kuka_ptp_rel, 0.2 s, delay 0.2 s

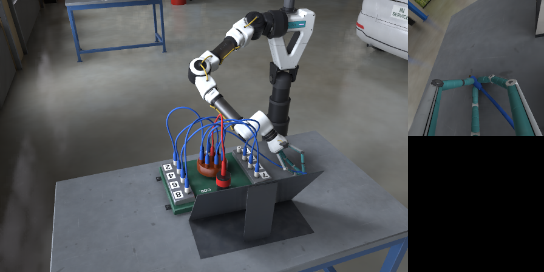R joints 53 59 -86 88 -73 24 -64, 581 -159 17, 40 56 -72, -22 -70 -68, 13, tips 0 -12 197, 12 4 197, -13 5 197. Torso joints 438. Base. Camera 1592 -824 935, -82 19 -54, 23 97 -1

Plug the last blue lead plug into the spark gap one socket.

PTP_REL {A1 3.76, A2 1.34, A3 -2.34, A4 2.23, A5 -0.65, A6 0.62, A7 2.81}
GRIP(0.0)
